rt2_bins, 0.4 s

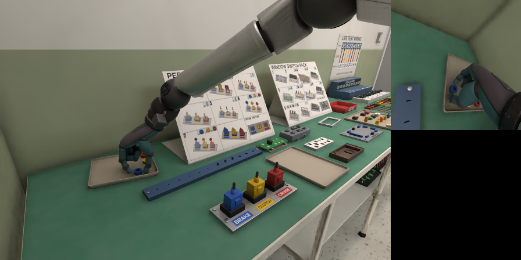R 671 -142 19, 0 0 -100, 84 55 0, 18, tips 16 24 124, 15 70 126, 6 44 74, -10 40 66, -22 39 59. Base. Camera 265 191 330, 50 -78 -36, -84 -54 0

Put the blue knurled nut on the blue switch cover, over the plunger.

0 128 128 128 128 128 128 232 127 133 128 128 120 127 128 128 128 128 128 128 128 128 128 128 128 128
